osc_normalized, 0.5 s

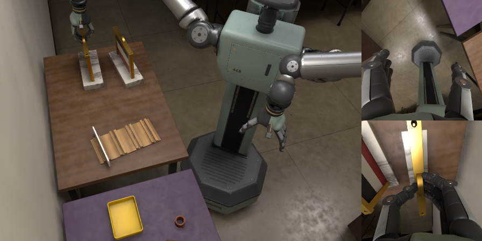R 110 -816 221, 6 -7 -100, 63 -77 9, 5, tips 0 -15 143, 23 8 147, 0 8 147, -23 8 147. L 395 114 281, 0 0 -100, 0 -100 0, 126, tips 0 76 145, 23 -74 147, 0 -74 147, -23 -74 147. Base. Camera 1144 39 1195, -60 -19 -78, -36 93 5

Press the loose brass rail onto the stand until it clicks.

[0.003, 0.005, -0.031, 0.000, 0.000, 0.000, 1.00, 0.000, 0.000, 0.000, 0.000, 0.000, 0.000, 0.000, 0.000, 0.000, 0.000, 0.000, 0.000, 0.000, 0.000, 0.000, 0.000, 0.000, 0.000, -1.00, 0.000, 0.000, 0.000, 0.000, 0.000, 0.000, 0.000, 0.000, 0.000, 0.000, 0.000, 0.000, 0.000, 0.000, 0.000]
